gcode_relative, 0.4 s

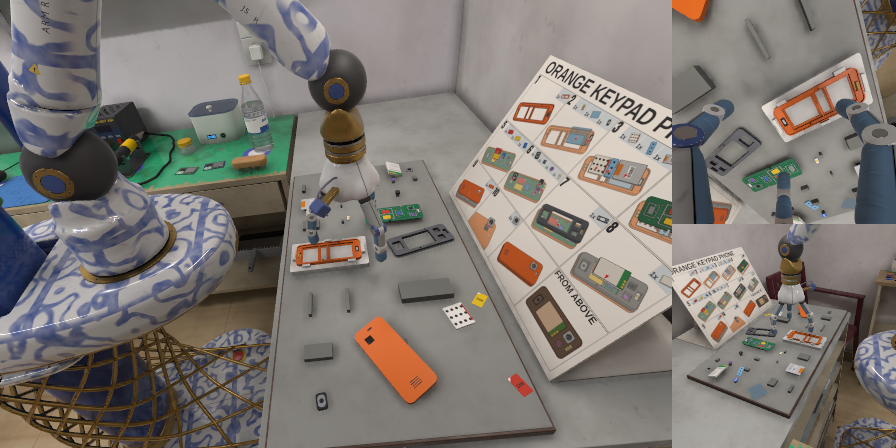R 451 -72 69, 0 0 -100, -35 94 0, 125, tips 0 -70 147, 62 36 147, -61 35 147. Base. Camera 373 -513 453, 8 77 -63, 97 -21 -12

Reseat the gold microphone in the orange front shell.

G91 G1 X-10.6 Y2.4 Z0.9 A0.0 B-0.1 C-5.9 S95.6
M100 (thumb) 0.0 6.2 0.3
M100 (index) -11.8 -7.3 0.4
M100 (middle) 12.1 -7.2 0.3
